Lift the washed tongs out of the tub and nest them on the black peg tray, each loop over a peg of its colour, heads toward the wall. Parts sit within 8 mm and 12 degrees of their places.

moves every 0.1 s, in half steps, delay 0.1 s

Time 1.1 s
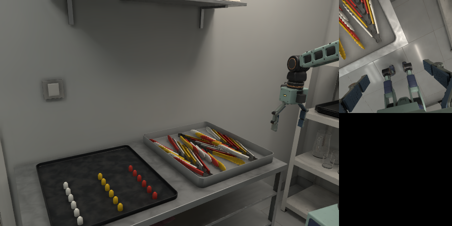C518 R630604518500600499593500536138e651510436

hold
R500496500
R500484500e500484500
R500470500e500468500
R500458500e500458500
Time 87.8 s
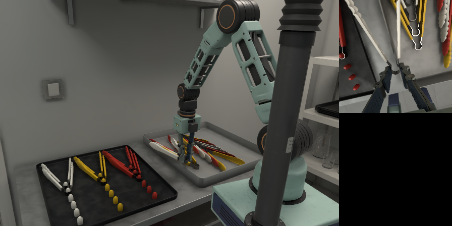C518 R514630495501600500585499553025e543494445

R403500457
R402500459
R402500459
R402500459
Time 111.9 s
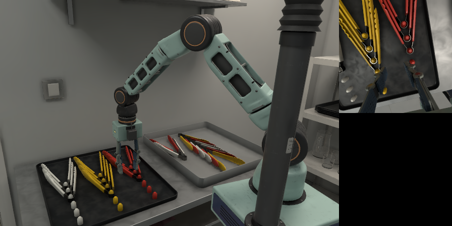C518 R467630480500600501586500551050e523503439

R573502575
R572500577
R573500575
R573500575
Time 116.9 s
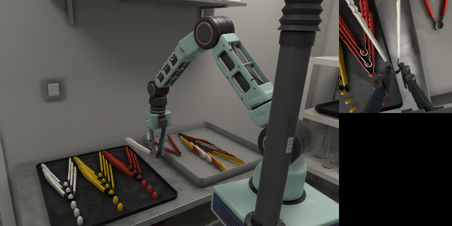C518 R485630503500600501585499553025e529504451

R420500430
R419500429
R422500428
R422500428
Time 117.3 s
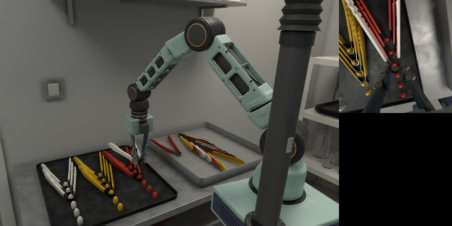C518 R468630487500600500585500552025e522506443

R423500430
R423500430502502501500
R422500428
R422498428e460524460
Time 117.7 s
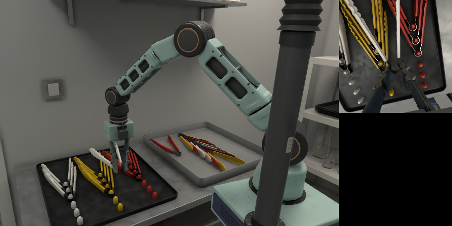C518 R451630471500600501586499551025e514510435

R423500430
R423500430
R422502428
R423506432499502502500
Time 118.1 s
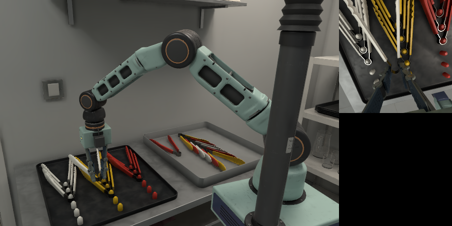C518 R434630456500600501586499551025e505517427

R430514438
R444520449
R461526463
R476524478
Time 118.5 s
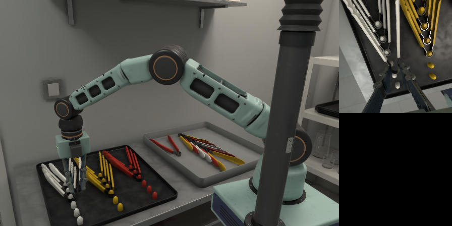C518 R422634445501600501586499551025e498526423

R489516491
hold
R500500500
hold
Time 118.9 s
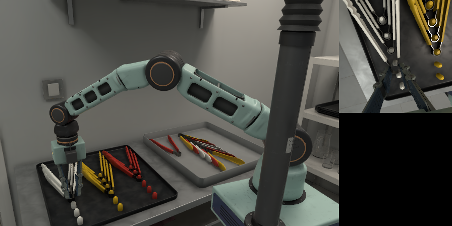C518 R420636444500600501586500551025e497528423

R500502500
R500514500501500498500
R499528502501502498500
R497540500
R500542500
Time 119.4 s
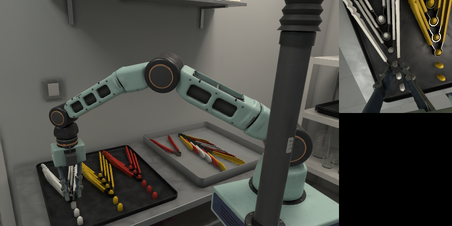C518 R420640444501600501587499550025e495532423

R500536500
R500526500
R500514500
hold
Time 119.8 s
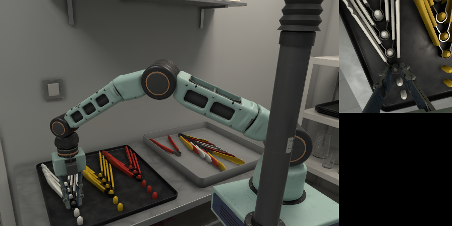C518 R420648444501600501587499550025e494535423

hold
hold
R500500500500500500525
hold
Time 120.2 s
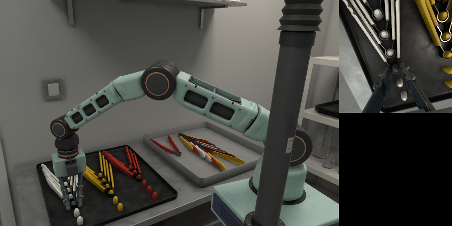C518 R420648444501600501587499550026e494534423

hold
hold
hold
hold
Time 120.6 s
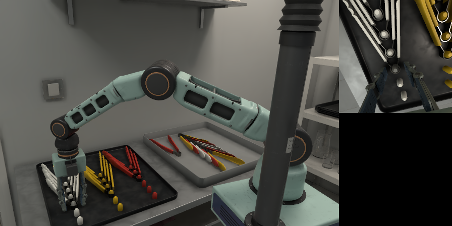C518 R420648444500600501587499550050e494534423

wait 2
R500482500
R502462501
R508440509
R516432521
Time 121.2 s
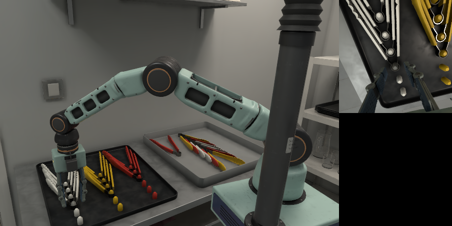C518 R421640444500600501587499550050e496530423

R535440546
R554456567498498499500
R562478579
R565492581
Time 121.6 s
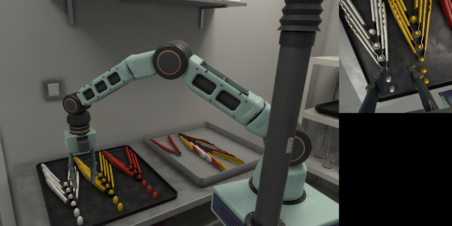C518 R431630457500600500586500551050e504519429

R567500583501498498500
R565500584
R568500584
R567500583500500500500
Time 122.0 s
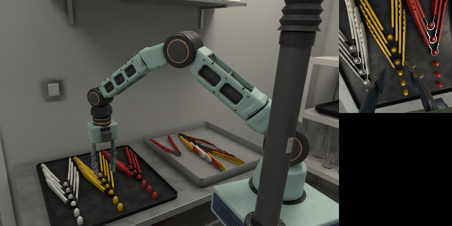C518 R445630475500600501586499551050e511514437

R567500583500498500500
R567500583
R568500584
R567500586
